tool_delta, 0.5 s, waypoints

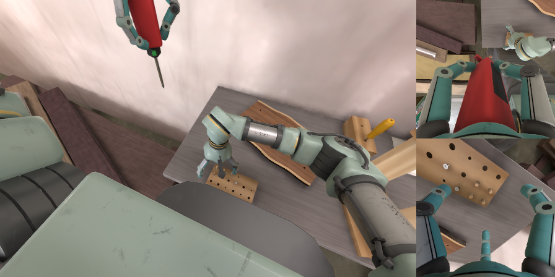R 32 578 285, 0 100 1, -91 0 43, 128, tips 0 -72 147, 63 37 147, -62 36 146. L -116 160 366, 0 100 2, 99 0 11, 39, tips 0 24 145, 19 -17 146, -31 -9 146. Base. Head 24 55. Camera 1521, 0 82 57, 100 0 0

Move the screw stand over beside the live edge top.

R500500500500500500501t500500500i500500500m499500500 L500499499500500500485t500468480i461524467m546520469 B524613501
